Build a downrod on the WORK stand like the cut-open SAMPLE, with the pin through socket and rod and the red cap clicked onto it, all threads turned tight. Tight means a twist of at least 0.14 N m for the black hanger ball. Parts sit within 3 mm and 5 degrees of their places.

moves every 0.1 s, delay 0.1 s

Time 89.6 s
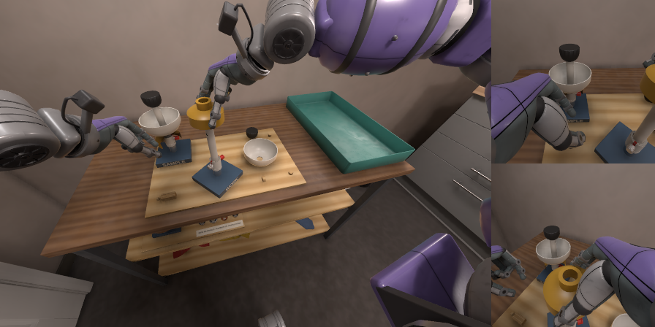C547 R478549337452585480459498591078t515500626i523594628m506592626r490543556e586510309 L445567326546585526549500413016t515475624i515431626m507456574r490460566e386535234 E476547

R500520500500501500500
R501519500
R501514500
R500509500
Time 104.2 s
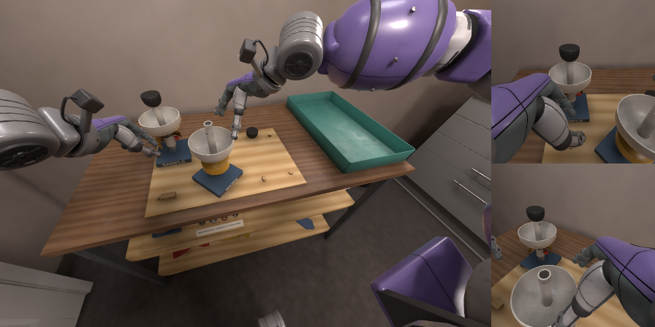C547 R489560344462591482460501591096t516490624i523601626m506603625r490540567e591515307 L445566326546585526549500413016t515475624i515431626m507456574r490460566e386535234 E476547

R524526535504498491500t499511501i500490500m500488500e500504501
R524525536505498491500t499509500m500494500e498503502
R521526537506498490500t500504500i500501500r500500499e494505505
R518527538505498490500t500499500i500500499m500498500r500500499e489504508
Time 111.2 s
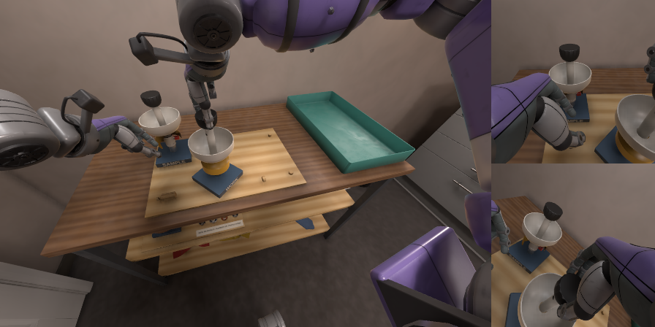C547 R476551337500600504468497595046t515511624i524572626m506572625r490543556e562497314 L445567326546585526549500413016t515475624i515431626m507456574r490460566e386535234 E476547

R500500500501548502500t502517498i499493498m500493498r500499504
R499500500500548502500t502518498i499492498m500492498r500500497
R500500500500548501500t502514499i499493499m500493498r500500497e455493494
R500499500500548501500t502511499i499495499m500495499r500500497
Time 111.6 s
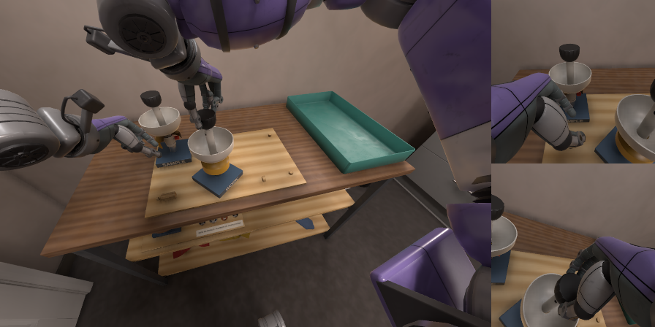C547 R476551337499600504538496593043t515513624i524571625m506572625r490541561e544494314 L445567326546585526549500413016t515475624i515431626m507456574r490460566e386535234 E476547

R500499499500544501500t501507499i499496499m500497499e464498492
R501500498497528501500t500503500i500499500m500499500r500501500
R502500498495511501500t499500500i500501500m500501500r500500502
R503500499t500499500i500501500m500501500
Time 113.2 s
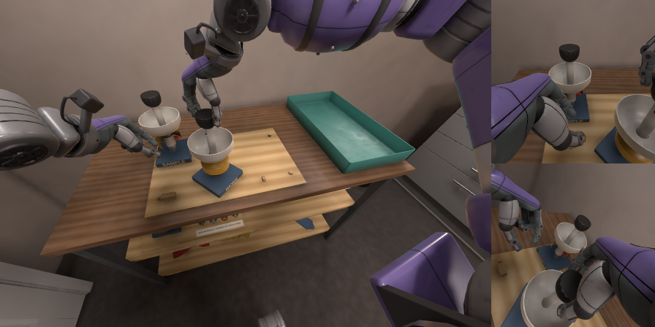C547 R477551336500600500418501557055t515512624i523581625m506582625r490541566e571503314 L445566326546585526549500413016t515475624i515431626m507456574r490460566e386535234 E476547

R500500501500485501500
Rt500505500i500495500m500495500
Rt500501500i500499500m500499500
R500501500499514500500t501518497i499492499m500492498r500500499e499489497
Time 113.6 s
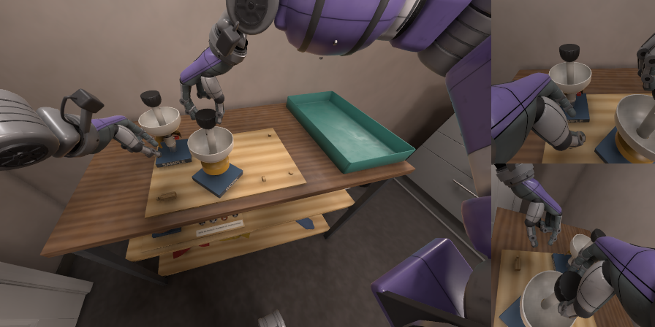C547 R477551336500600500407500538046t515515624i524577626m506577625r490541566e573508315 L445566326546585526549500413016t515475624i515431626m507456574r490460566e386535234 E476547

R500501500499534499500t502533491i499484497m499485495r500500497e494483497
R500500500500548499500t504539487i498480495m499481493e483486501
R499500500500554500500t504532491i498483496m499483495r500500497
R499500500500555500500t503528493i498484497m500485496r500500497
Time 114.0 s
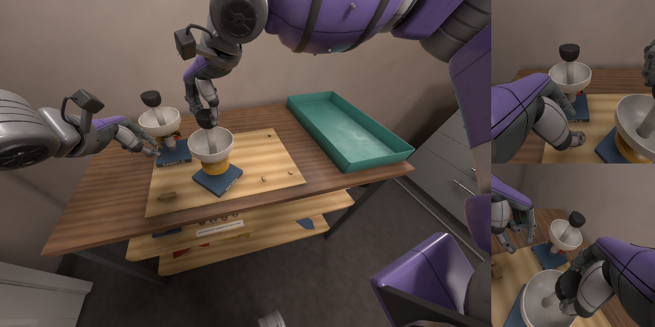C547 R477551336500600499438501578042t515519624i524576625m506576625r490541563e570503314 L445567326546585526549500413016t515475624i515431626m507456574r490460566e386535234 E476547

R500499500500557499500t503522495i499488498m500488497
R500500500500558499500t502516497i499491499m500491499r500500497e447480498
R500500500500558499500t502511498i499493499m500493499r500501497e445481494
R500500500500557499500t501508499i499495499m500495499
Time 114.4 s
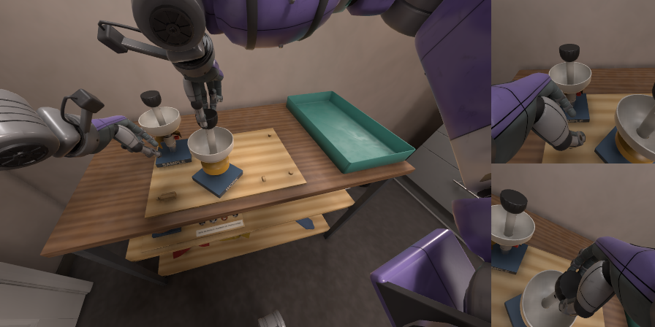C547 R477551336499600499515501599043t515518624i524576625m506576625r490541560e552496315 L445566326546585526549500413016t515475624i515431626m507456574r490460566e386535234 E476547

R500500499500557499500t501506499i500496499m501496499r500501498e448494492
R499500499500546499500t501505499r500501499
R499499499500525499500t501508499
R500499500500507499500t501513499i499494500m500494499
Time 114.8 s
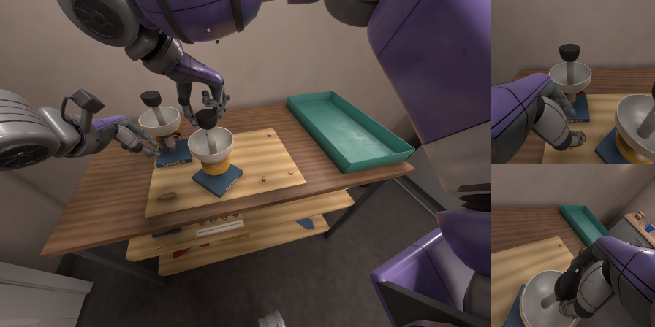C547 R477551336499600500577501564044t515516624i524575625m507576625r490542557e533493312 L445567326546585526549500413016t515475624i515431626m507456574r490460566e386535234 E476547

Rt502519497i499492499m499492498
Rt502520497i498491499m499491498r500500499
Rt502516497i499492499m500492498r500501499
Rt501511498i499494499m500494498
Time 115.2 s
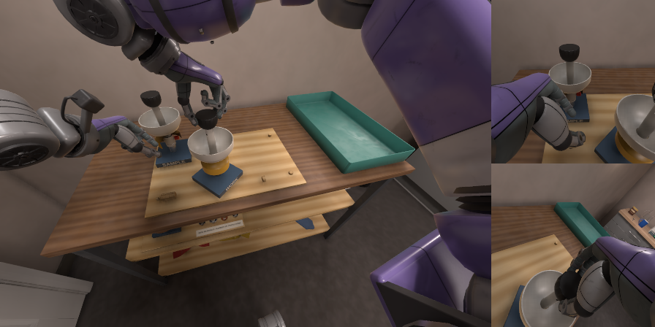C547 R477551336500600500578500562043t515518625i524575626m506576625r490542557e531493312 L445567326546585526549500413016t515475624i515431626m507456574r490460566e386535234 E476547

Rt500504500i500498500m500498500r500500501
Rt500499500i500501500m500501500
R499500500t500499500
R499500500500497500500t500499500i500502500m500502500
R500500500500478500500t500498500i500502500m500502500e516494500
R500500500500457500500t500495500i500505500m500505500r500499501
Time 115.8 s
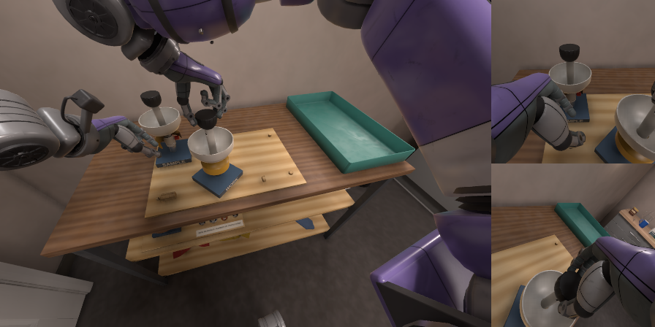C547 R477551337500600500577500564047t515515625i524577626m506577626r490543557e531493312 L445567326546585526549500413016t515475624i515431626m507456574r490460566e386535234 E476547

R501500500500446500500t500496500r500498504
R501500500499444500500r500499505
R500500500499444500500r500499506e553509503
R500500500500444501500r500499505
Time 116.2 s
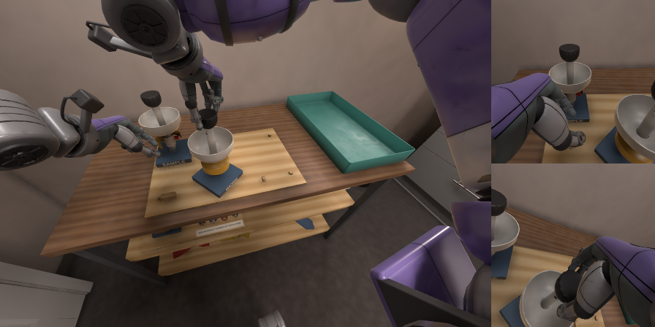C547 R477551337500600500516500599055t515511625i524582626m506582626r490541561e548493313 L445566326546585526549500413016t515475624i515431626m507456574r490460566e386535234 E476547

R500499500500444501500t500501500
R501500500499445501500
R500501500499446501500e533523500
R500500501500450501500t500500499i499499500m500499500
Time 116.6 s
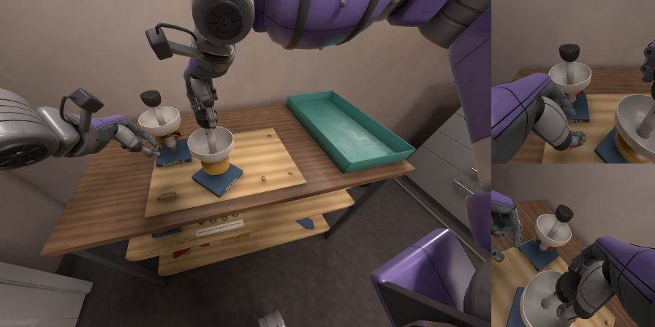C547 R477551336501600500438501579055t515512625i524582626m506582626r490540566e568501314 L445566326546585526549500413016t515475624i515431626m507456574r490460566e386535234 E476547

R500499502500463501500t500504500i499495500m500495500
R500501501499483501500t500505500i500495500
R500501500499496500500i500495500m500495500
R500500500t500504500i500497500m500496500
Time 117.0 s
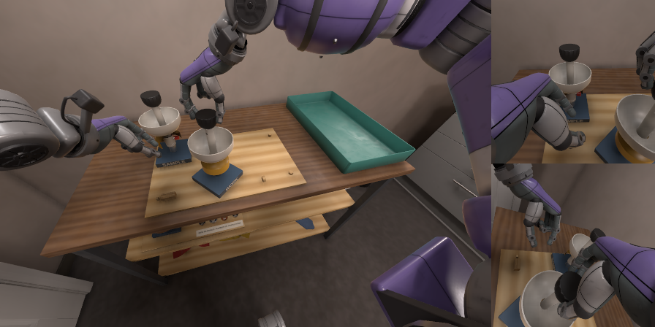C547 R477551336500600500407500538049t515515625i523578626m506579626r490540566e573507314 L445567326546585526549500413016t515475624i515431626m507456574r490460566e386535234 E476547

R500500500500512500500t501515498i499492499m500492498r500500499
R500500500500532500500t502531492i499485497m500485495r500500497
R500500499500546499500t503536489i498483496m500483494e485485500
R499500500500553500500t502529492i499486497m500485495r500500497
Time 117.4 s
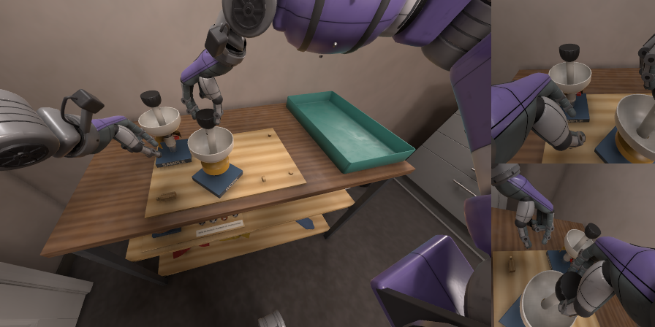C547 R477551336500600500417500556043t515518624i524575626m506576625r490540565e572505314 L445567326546585526549500413016t515475624i515431626m507456574r490460566e386535234 E476547

R499500500500556500500t502524494i499487497m499486496r500500497
R500500500500557500500t502517496i499490498m499489497
R500500500500558499500t501512498i499493499m499492498r500500497
R499500500500558499500t501510499i499496500m500494499r500501497e445484496
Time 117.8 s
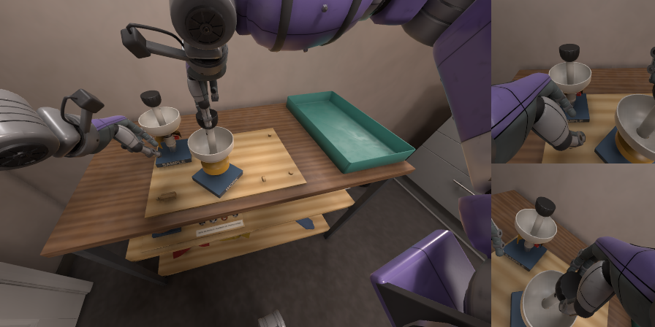C547 R477551337499600499481501598042t515518624i524574625m506576625r490540561e558498315 L445566326546585526549500413016t515475624i515431626m507456574r490460566e386535234 E476547

R499500500500556499500t501508499i499497499m500495499e447486492
R500499499500557499500t501506500i500498500m500496500e448491491
R500500499500549499500t501504500i500498500m500498500e458497492
R500500499500527499500t500501500i500499500m500499500r500500501
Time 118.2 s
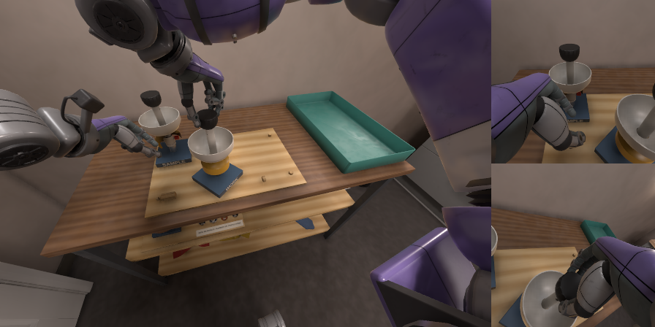C547 R477551337499600500560501580044t515516625i524575625m506576625r490541558e536493312 L445567326546585526549500413016t515475624i515431626m507456574r490460566e386535234 E476547

R500500500500509500500t500500499i500501500m500500499
Rt500499500m500501500
R500500500500491500500t500499500i500502500m500502500
R500500500499470500500t500498500i500503500m500503500
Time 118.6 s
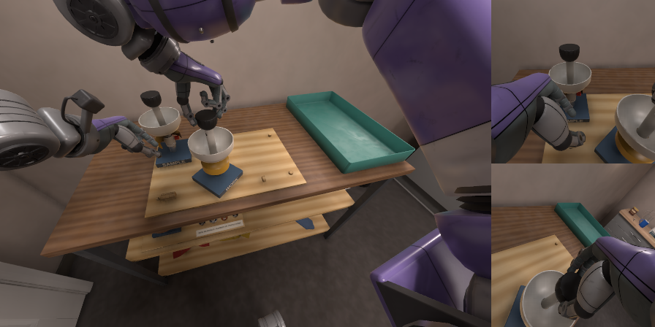C547 R477551337500600500578500563047t515515624i524575626m506577625r490541559e530493311 L445567326546585526549500413016t515475624i515431626m507456574r490460566e386535234 E476547

R500500500499452500500t500496500i500506500m500505500r500499502
R501500500500445500500t500497500m500503500r500499504e548499504
R501500499500442501500r500499505
R500500499500443501500r500500505
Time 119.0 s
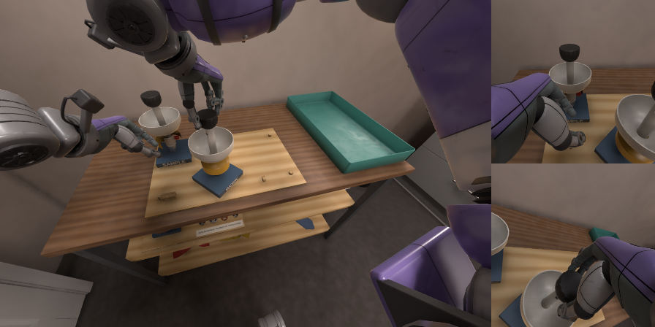C547 R477551337500600499530501596055t514512625i524581626m506581626r490540561e544492313 L445567326546585526549500413016t515475624i515431626m507456574r490460566e386535234 E476547

R500500500500444501500t501500500e551519502
R500500501500443500500
R501500500500444500500
R500500500500447501500e528522500
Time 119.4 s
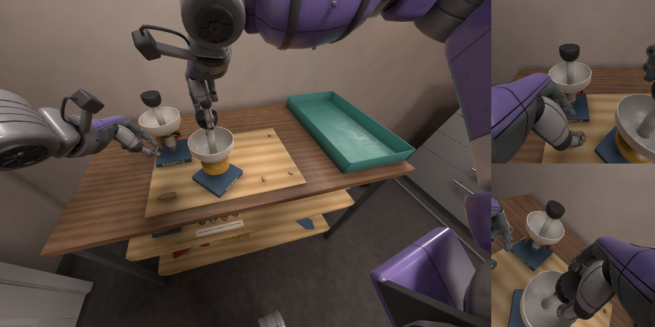C547 R477551336501600500449501586056t515511625i524582626m506582626r490540565e565499314 L445567326546585526549500413016t515475624i515431626m507456574r490460566e386535234 E476547

R500500501499453501500t500503500i500497500m500497500
R500500502499472501500t500505500i500495500m500495500
R500500501499489501500m500495500
Rt500504500i500495500m500496500
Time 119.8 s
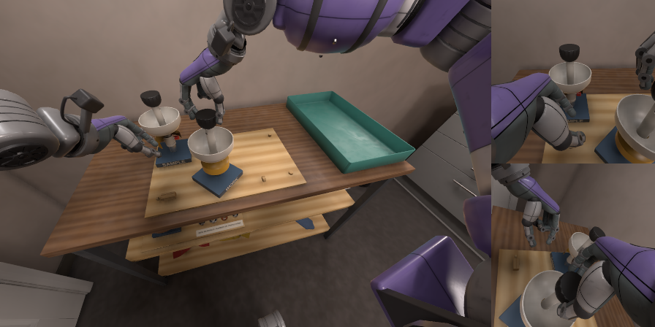C547 R477551337500600500408500539051t515513625i524579626m506579626r490540566e573507314 L445566326546585526549500413016t515475624i515431626m507456574r490460566e386535234 E476547

R500500500500503500500t500503500i499498500
R500500500500520500500t501519496i499491498m500491497r500500499
R500500500500538500500t503534491i498485497m500484495r500500497e491488499
R500500499500550500500t503536489i498483496m499482494
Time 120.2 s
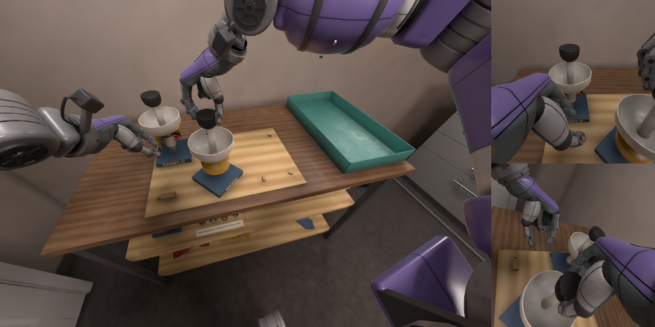C547 R477551337500600500412500548044t515517624i524575625m506576626r490540565e573506314 L445566326546585526549500413016t515475624i515431626m507456574r490460566e386535234 E476547

R499499500500555500500t503531491r500500497
R499500500500557500500t502526494i499487498m500486496r500500497
R499499500500557499500t502519496i500490498m500489497
R500499500500557499500t501514498i500493499m500491498r500500497
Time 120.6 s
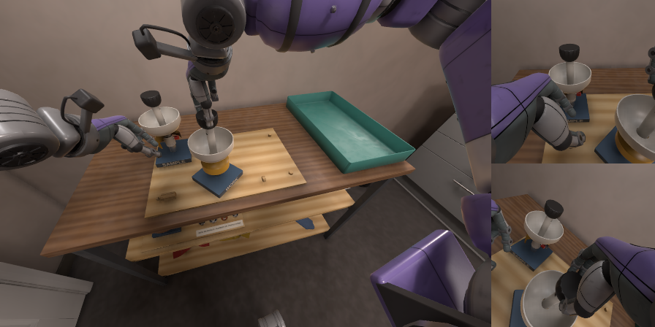C547 R477551336499600499470501595042t515518624i523575625m506576625r490540562e561498315 L445566326546585526549500413016t515475624i515431626m507456574r490460566e386535234 E476547

R500500500500558499500t501510499i499495500m500493499r500501497e445484494
R500500500500557499500t501507499i499496500m500495499
R500500499500556499500t501506499i499497500m500496499e451494491
R500500499500540499500t501505499i500498499r500501499
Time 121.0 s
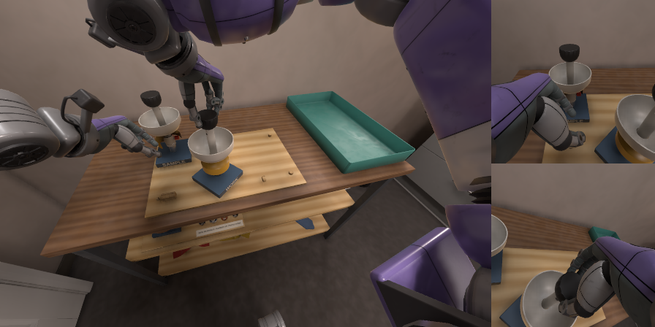C547 R477551337499600500550501587044t515517625i524575626m506576626r490541558e539493313 L445567326546585526549500413016t515475624i515431626m507456574r490460566e386535234 E476547

R499499499500519499500m500497499r500501501
Rt501507499m500496499r500500502
Rt502512499i499496500m500494499r500500501
Rt502518497i499492499m500491498
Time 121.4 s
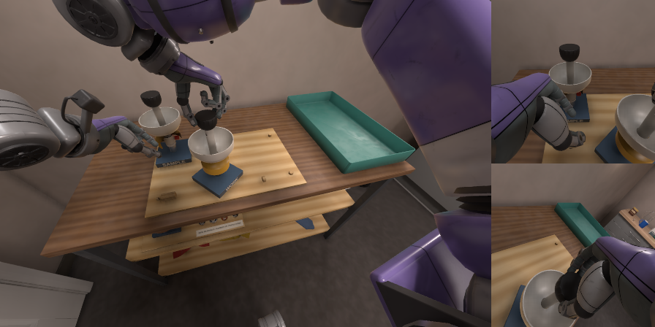C547 R477551336500600500578500563045t515516624i524575625m506576625r490542558e530493311 L445567326546585526549500413016t515475624i515431626m507456574r490460566e386535234 E476547

Rt502521496i499491498m500490497r500501498
Rt502518497i499492499
Rt501514498i499493499m500492498r500501498
Rt501512498i499495499m499493498
Rt501511499m499494499
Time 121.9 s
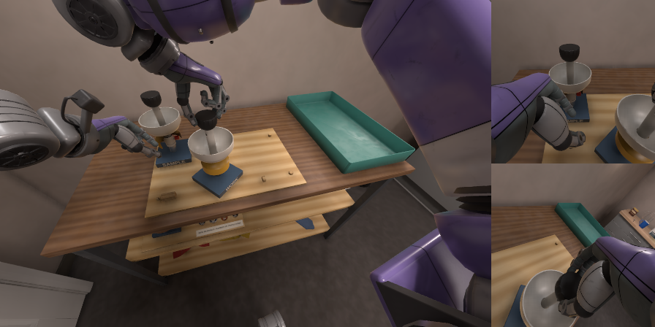C547 R477551336500600500578500563043t515517624i524574625m506576625r490543557e530493311 L445567326546585526549500413016t515475624i515431626m507456574r490460566e386535234 E476547

Rt501509499i500496500m500495499
hold
Rt501506499i500497500m500497499
Rt500502500i499499500m500499500
R501500500500501500500t500499500i499501499m499501500
Rt500499500i500502499m500501500
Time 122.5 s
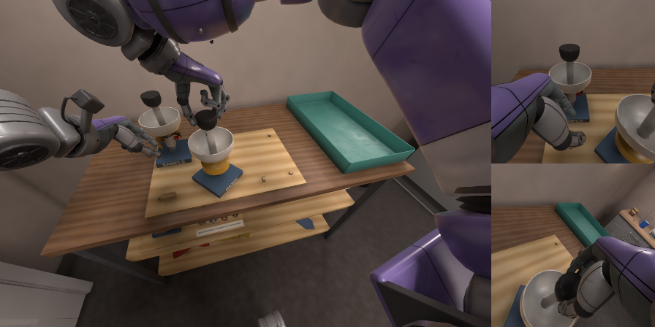C547 R477551337500600500578500563046t515515625i524575626m506576626r490543556e530493311 L445567326546585526549500413016t515475624i515431626m507456574r490460566e386535234 E476547

R500500500500493500500t500498500i500502500m500502500
R500500500500472500500t500498500i500503500m500503500
R500500500500453500500t500496500i500505500m500505500r500499502e538494503
R501500500500446500500t500497500i500504500m500504500r500499505
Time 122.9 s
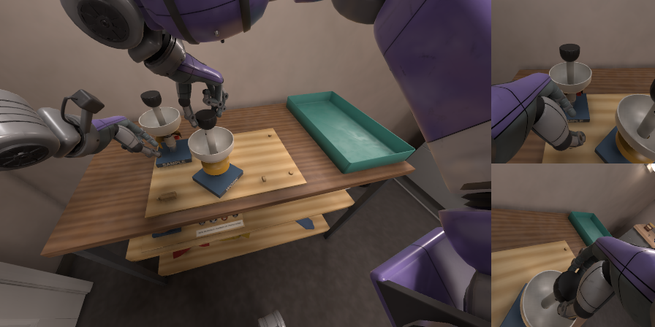C547 R477551337500600500559500581050t515513625i524578625m506579626r490543556e534492312 L445567326546585526549500413016t515475624i515431626m507456574r490460566e386535234 E476547

R501499500500444501500r500497506
R500500500499444501500t500500499r500498506
R500500500500443500500r500499505e552518502
R500500500500443500500t500501500
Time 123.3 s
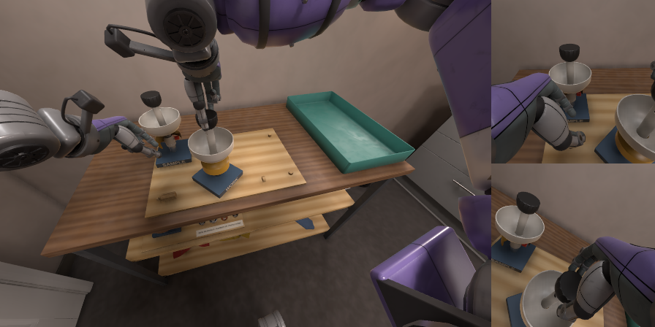C547 R477551337500600500480500598055t515511624i524581625m506582626r490540563e555494314 L445567326546585526549500413016t515475624i515431626m507456574r490460566e386535234 E476547

R500500500500445500500
R500500501499447501500e529522500
R501500501499452501500t500502500i500498500m500497500
R500500501500469501500t500505500i500495500m500495500
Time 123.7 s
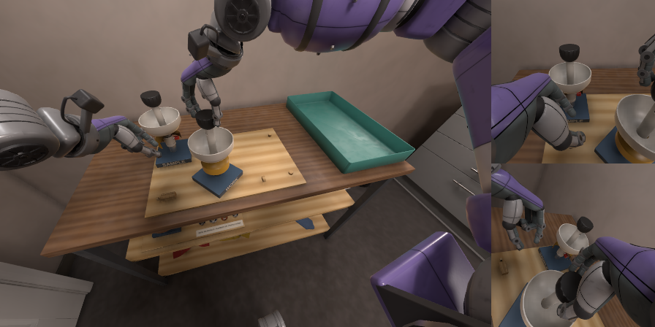C547 R477551336501600500416500554055t515512624i524581625m506582626r490540566e571503314 L445567326546585526549500413016t515475624i515431626m507456574r490460566e386535234 E476547

Rm500495500
R499500500499498500500t500505500i500495500m500495500
R500500500499502500500t500505499m500497499
R500500500500518500500t501521496i499490499m500490497r500500498
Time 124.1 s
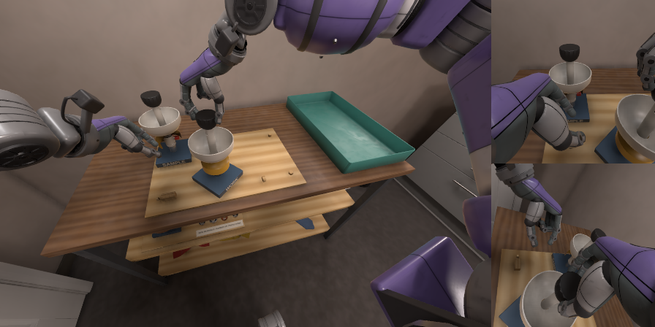C547 R477551337500600500407500538046t515516625i524576625m506577626r490540566e573507314 L445567326546585526549500413016t515475624i515431626m507456574r490460566e386535234 E476547

R500500500500537500500t503536489i498483496m500483494r500500497
R500500499500549500500t504537489i498483496m500482494e482486501
R500500500500554500500t503533491i498483496r500500497
R499499501500557500500t503527493i499486497m500485496r500500497
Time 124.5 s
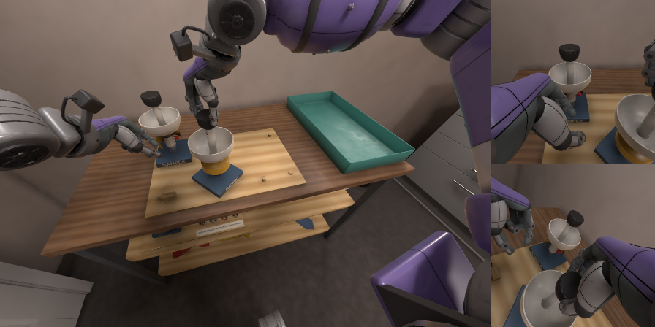C547 R477551336500600500440500580042t515519624i524575625m506576625r490540563e569503314 L445567326546585526549500413016t515475624i515431626m507456574r490460566e386535234 E476547

R499499501500557500500t502521495i499489498m500488497
R500500500500557499500t502515497i499492499m499491498r500500497e447483498
R500500500500557499500t502511498i499495499m499493499e445482493
R500499499500557499500t502509499i499496499m499495499r500501497
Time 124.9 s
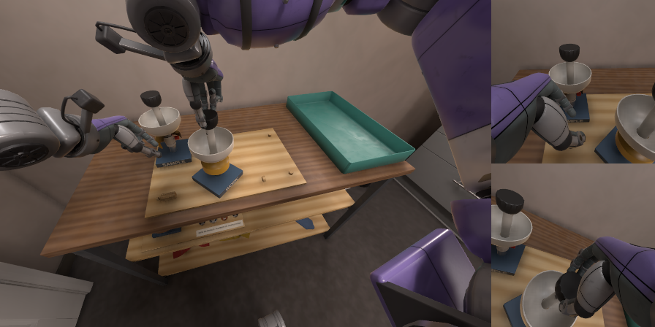C547 R477551337499600499519501598043t515518624i524575625m506576625r490540559e551496315 L445567326546585526549500413016t515475624i515431626m507456574r490460566e386535234 E476547

R500499499500556499500t502506500i499497500m500496500e451496492
R500500499500542499500t500503500i500498500m500498500r500501500
R500500499500520500500t500501500i501500500m500500499r500499502e483497495
Rt499500500i500501500m500501500
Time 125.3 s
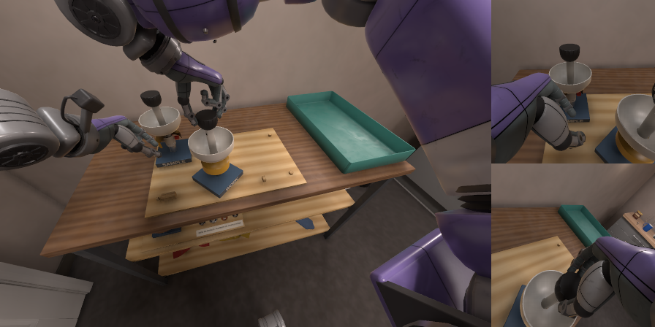C547 R477551337500600500577500564045t515516625i524576625m506576626r490541558e532493312 L445566326546585526549500413016t515475624i515431626m507456574r490460566e386535234 E476547

R500500500t500499500i500502500m500502500r500499501
R500500500500485500500t500498500i500502500m500502500
R500500500500463500500t500497500i500503500m500503500
R500500500500448500500t500496500i500505500m500504500r500500503
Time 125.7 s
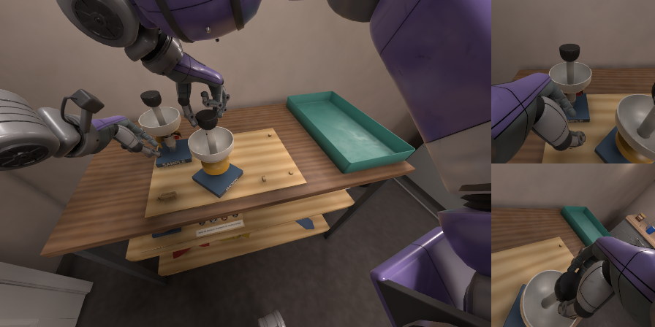C547 R477551337500600500568500574049t515515625i524578625m506579625r490540559e532492311 L445567326546585526549500413016t515475624i515431626m507456574r490460566e386535234 E476547

R501500500500443500500i500504500m500503500r500500505
R500500500500444500500r500500505e552508504
R500500500500443500500r500500504
R500500500500444500500
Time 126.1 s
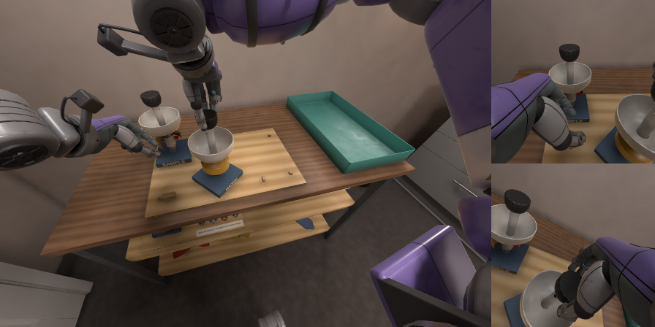C547 R477551337500600500492500600056t515511625i524582625m506582626r490540564e552493313 L445566326546585526549500413016t515475624i515431626m507456574r490460566e386535234 E476547

R501500500500444501500t500501500i499500500e545523500
R501500500499445501500
R500500501499449501500
R499500502500458501500t500504500i500495500m500495500
